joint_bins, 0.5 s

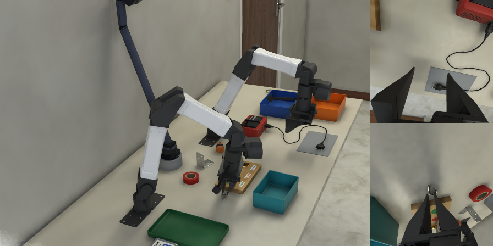R joints 33 14 110 58 69 -66, 294 -122 23, -23 28 -93, -97 -18 18, 13. L joints 0 28 73 83 89 2, 398 295 111, -6 -1 -100, -3 100 -1, 75. Camera 860 -1421 975, -44 79 -43, 89 46 -5

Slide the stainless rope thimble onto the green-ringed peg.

140 110 145 113 145 112 45 128 128 128 128 128 128 255
